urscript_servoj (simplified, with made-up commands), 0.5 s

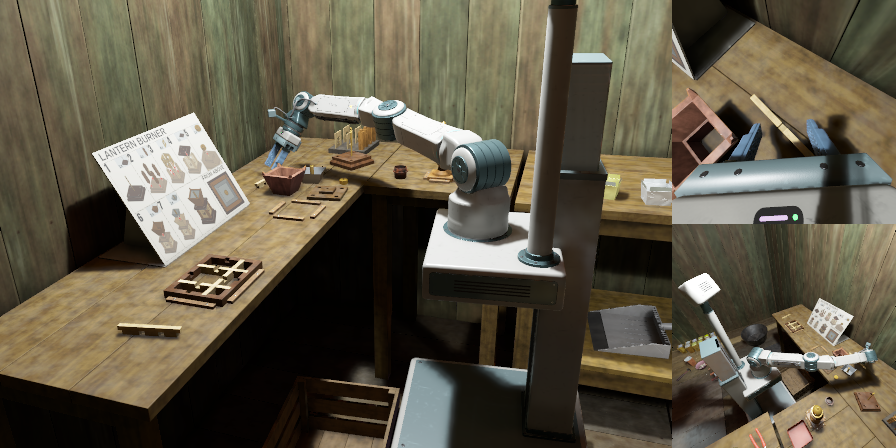R joints 53 83 74 29 140 -73 -66, 726 -379 53, 47 35 -81, 59 -81 -1, 64. Torso joints 403. Base. Camera 39 1432 637, 24 -89 -38, -97 -24 -4
servoj([0.9190, 1.4428, 1.2933, 0.5094, 2.4429, -1.2731, -1.1509])
rq_move(107)
set_torso([0.403])
set_base([0.000, 0.000, 0.0000])

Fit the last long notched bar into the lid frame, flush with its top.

servoj([0.9160, 1.4924, 1.2890, 0.5139, 2.4287, -1.2286, -1.1705])
set_base([0.000, 0.000, -0.0004])
